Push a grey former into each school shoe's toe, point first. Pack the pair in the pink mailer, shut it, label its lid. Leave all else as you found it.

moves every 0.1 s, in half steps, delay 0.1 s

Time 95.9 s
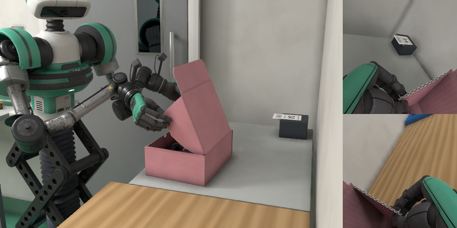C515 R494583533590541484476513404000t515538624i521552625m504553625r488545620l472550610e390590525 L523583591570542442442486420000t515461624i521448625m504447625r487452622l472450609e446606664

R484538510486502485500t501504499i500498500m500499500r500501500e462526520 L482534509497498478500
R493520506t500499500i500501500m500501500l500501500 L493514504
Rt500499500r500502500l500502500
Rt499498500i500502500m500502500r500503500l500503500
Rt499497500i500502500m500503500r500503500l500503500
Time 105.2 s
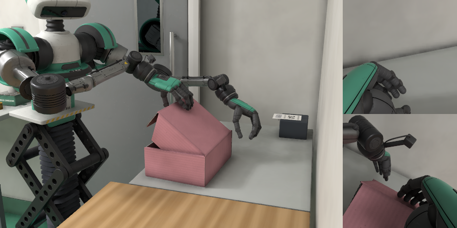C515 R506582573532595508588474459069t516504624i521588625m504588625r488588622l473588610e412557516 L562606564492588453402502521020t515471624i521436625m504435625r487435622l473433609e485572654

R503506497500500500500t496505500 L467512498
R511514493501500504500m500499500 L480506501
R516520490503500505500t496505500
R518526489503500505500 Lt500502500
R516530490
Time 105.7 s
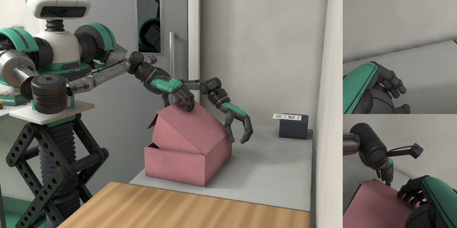C515 R507583573530595509588476459069t515504624i521588625m504589625r488589622l473588609e412557517 L556608562492588454402502522019t515469624i521436625m504435625r487435622l473433609e483575657

R511534493t497507500 Lt500503501
R503538495499500496500t499506500i500498500l499498500e494512499 Lt500504501
R498542499496500491500t501510500i499495500m500497500l499497500
R494544499495500487500l500497499
R492544502495500487500i500498500 Lt501504501
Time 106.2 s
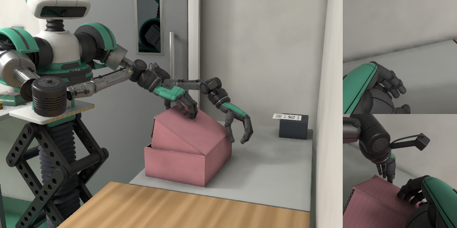C515 R509590572532595508588474459072t515501624i521586625m504590625r488589622l473584611e412559517 L556608562492588454402502522019t515469624i521436625m504435625r487435622l473433609e484575657

R494538501498500490500 Lt501505501
R498524499499500496500
Rt500508500i500501500m499498500
Rt500506500 Lt500505500
Rt500505500i500502500
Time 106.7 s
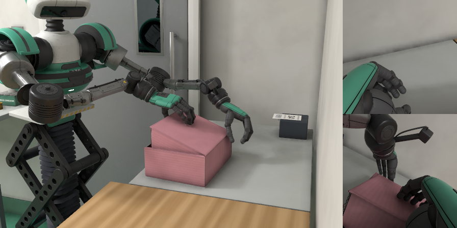C515 R507596572539592504585465461070t515502624i521585625m504590625r488589622l473584609e409564517 L556608562492588454402502522020t516470624i521436625m504435625r487435622l473433609e484575657

R501506498t500504501m500499501 L502498500
R491506504499502504500t500502500i500499500m500499500 L510474506t499506501
R479508513494504508500t500501500i500499500m500501500r500501500 L520446516
R472512519495504512500t500501500i499500500r500501500l500502500 L529426528t499501500e520466514
R470516522499504515500t499500500i500501500m500500499r500501500l500503500 L527426537t500497500e521464520
R473526517503502512500t500497500i500501500m500501500r500502500l500503500 L521430553
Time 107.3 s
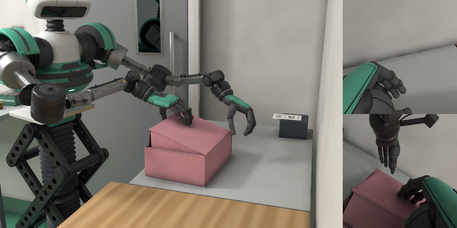C515 R504597574536593500586467460074t515501624i521588625m504593625r488591622l473585609e410564518 L559600565492589454402502522025t515475625i521436625m504435625r487435622l473433609e486571658

R482532512502500510500t500497500i500502500m500501500r500503500e500508502 L515436569t500497500
R489534507t500498500i500501500l500502500e498508500 L513440581
R495530505e497508503 L511444580
R497520503502500501500e496508501 L507462554
Rm500497501r500499500 L501484522
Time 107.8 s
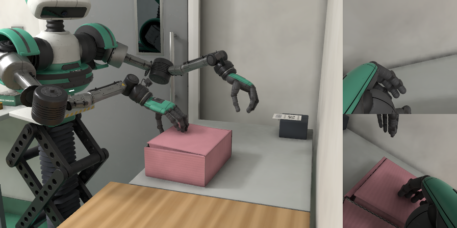C515 R500604576529596501587473459081t515498624i521590625m504597624r488594622l473589609e410566519 L563584581492589454402502521021t515471625i521436625m504435625r487435622l473433609e488566670

Rm500496501
hold
Rm500495500
Rm500495500
hold
R500502500 L500498500
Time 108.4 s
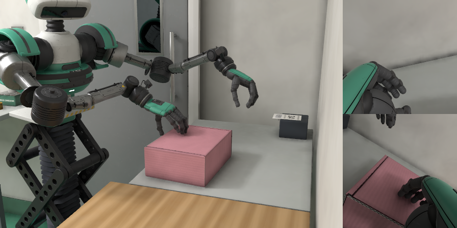C515 R500605577529596501587474459080t515498624i521590625m504596625r488593622l473589609e410566519 L564582584492588454402502522021t515471625i521436625m504435625r487435622l473433609e488565672

R500504500m500495500
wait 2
L500500500
R498502500m500497501
R498504500
hold
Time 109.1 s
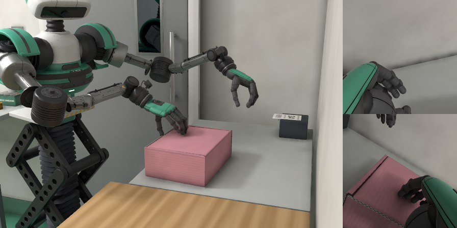C515 R500606576529596501587474459079t515498624i521590625m505594624r488593622l473589609e410566519 L564582584492588454402502522021t515471625i521436625m504435625r487435622l473433609e488565672

hold
Rm500498500
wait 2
R499466496 L537514518506512482500t500504500i500495500m500496500r500496500l500496500
R497434488 L576530533511526462500
R492428457t500501500i500503500m499500500l501500500e482464467 L599538544514532449500
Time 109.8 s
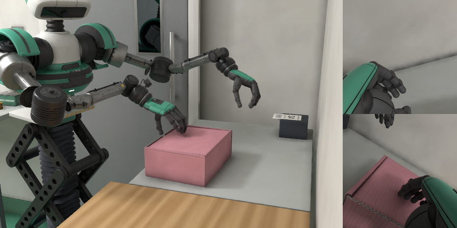C515 R500602576529596502588474459078t515498624i521590625m505593625r488593622l473589609e410566519 L568584586496590457404509527025t515473625i521433625m504433625r487433622l473431609e488565672

R480450427t500502500l500503499e457466449 L599534542514530445500i500499500
R474462401i500502500e434470440 L596530547514524439500
R469468396e424476440 L589528553513516435500
R470468394e419472446 L575526572513502435500
R472472402e423474455 L559526589513488441500
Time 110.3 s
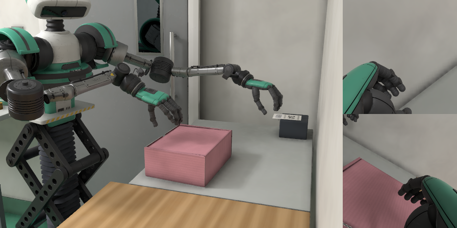C515 R494590556529596502588474459078t515500624i521593625m504593625r488593622l473592608e399558507 L593592598533588466426547549029t515475625i521431625m504431625r487431622l473429609e488565670

R483480436 L534524599512476454500
R492492475 L515522597510470467500
L504522600509468479500
L500524603509466486500
L497524599508466492500
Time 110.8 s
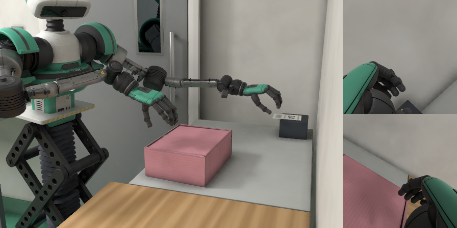C515 R491587545529596502588474459078t515500624i521593625m504593625r488593622l473592608e388555501 L601597623564575485434564540029t515475625i521431625m504431625r487431622l473429609e480577679

L495524592509468496500
L494522586510472498500
L493522582508474498500
L495516557506482501500
L498508525
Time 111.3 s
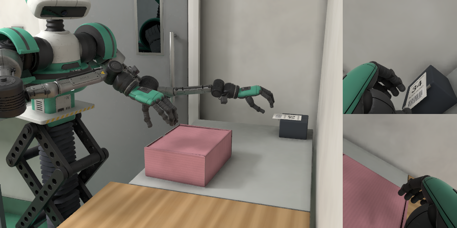C515 R491587545529596502588474459078t515500624i521593625m504593625r488593622l473592608e388555501 L600602646568573506429564527029t515475625i521431625m504431625r487431622l473429609e471588679

L499500504500498500500
L500500498500498500500
L500500498
hold
hold
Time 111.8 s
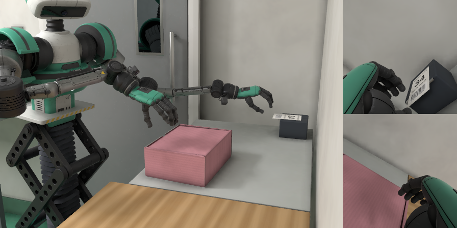C515 R491587545529596502588474459078t515500624i521593625m504593625r488593622l473592608e388555501 L600603648568573508428564526029t515475625i521431625m504431625r487431622l473429609e470589678

L516514496
L529528493
L536534489
L534530488
L531520491
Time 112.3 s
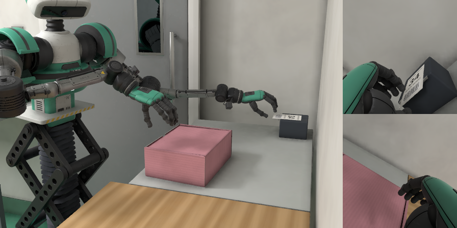C515 R491587545529596502588474459078t515500624i521593625m504593625r488593622l473592608e388555501 L605608646568573508428564526029t515475625i521431625m504431625r487431622l473429609e473587673

L523510492
L513502495
hold
L500500500
Lt500496500i500503500m500503500r500503500l500503500
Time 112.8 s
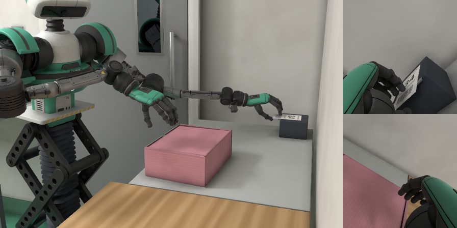C515 R491587545529596502588474459078t515500624i521593625m504593625r488593622l473592608e388555501 L609611645568573508428564526029t515475625i521431625m504431625r487431622l473429609e478583667

Lt500493500i500505500m500505500r500505500l500505500
Li500505500m500505500r500505500l500505500
Lt500494500i500505500m500506500r500505500l500505500
Lt500495500i500505500m500505500r500505500l500505500
Lt500495500i500505500m500506500r500505500l500505500
Lt500495500i500505500m500506500r500505500l500505500
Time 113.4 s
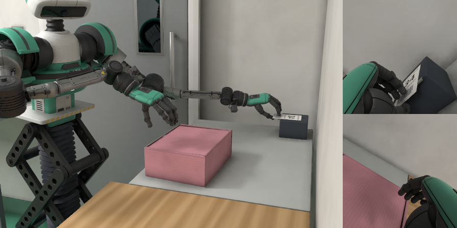C515 R491587545529596502588474459078t515500624i521593625m504593625r488593622l473592608e388555501 L609611645568573508428564526013t515467625i521438625m504439626r487438622l473436609e478583667

Lt500494500i500501500m500506500r500505500l500505500
Lt500497499m500506499r500506500l500505500
Lt500494498i500504499m500502499r500506500l500506500
Lt501490496i500506498m500503498
hold
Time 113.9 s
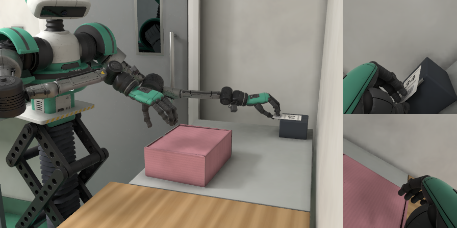C515 R491587545529596502588474459078t515500624i521593625m504593625r488593622l473592608e388555501 L609610645568573508428564526008t515465625i521441626m504444626r487447622l472444609e477583667

hold
hold
Lt501492498i499505499
Lt501491497i499506498
Lt501490497
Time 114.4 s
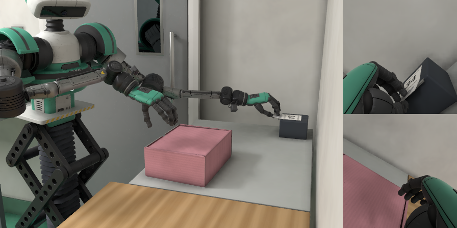C515 R491587545529596502588474459078t515500624i521593625m504593625r488593622l473592608e388555501 L609610645568573508428564526004t514462624i521441625m504444626r487449622l473447609e477583667

Lt502489497i500507498m501504498
R503496497500496502500t500508500i500493500m500494500r500494500l500491501 L499498502
R508490490501490506500t500513500i500487500m500488500r500489500 L495480503t502488496i500508497m500506497
R510484483500484510500t500505500i500497500m500499500r500493500l500497501 L489464505i499510496m500507497
R508480482500482510500t500510500i500495500m500498500r500494500l500499500 L483448506i499510496m500507497r501503499l500501500
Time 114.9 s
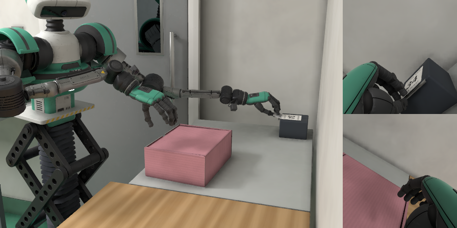C515 R491587544527596503589476462065t515507624i521586625m504587625r488588622l473585609e388554501 L609608645568573508428564526000t515457623i521442626m504443625r487448622l473447609e477584668

R505480480500482510500t500504500i500497500m500496500l500498500 L475434508t500495498i499507498m500504499
R508482482502482510500t500505500i500496500m500497500r500497500 L471426509t500497499i500505499m500502499r501501499
R510484483502482510500t500510500i500493500m500495500 L469424509i500504499
R510486483500482510500t500499500i500499500 L469424509t500495498
R510486483500482510500 L466424504t500493497i500505498
